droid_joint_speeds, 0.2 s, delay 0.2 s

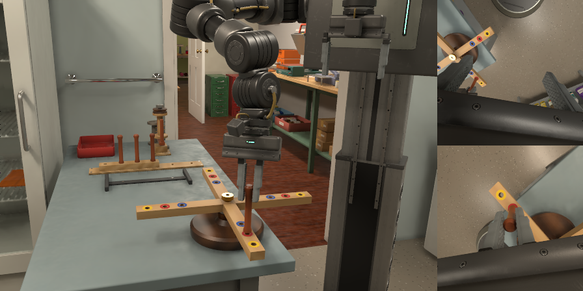R joints 85 18 -107 89 -63 -16 -36, 580 -122 984, 23 7 -97, 26 -97 -1, 18. L joints 128 -3 -102 128 -56 21 -137, 317 0 1215, 0 0 -100, 0 100 0, 110. Torso joints 896. Base. Camera 1265 197 1300, -84 -48 -27, -50 87 1

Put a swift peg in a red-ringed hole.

[-0.02, 0.00, -0.01, -0.03, 0.02, 0.00, -0.02, 1.00, 0.00, 0.00, -0.01, -0.01, 0.00, 0.00, -0.01, 0.00, 0.000, 0.000, 0.000, 0.00]
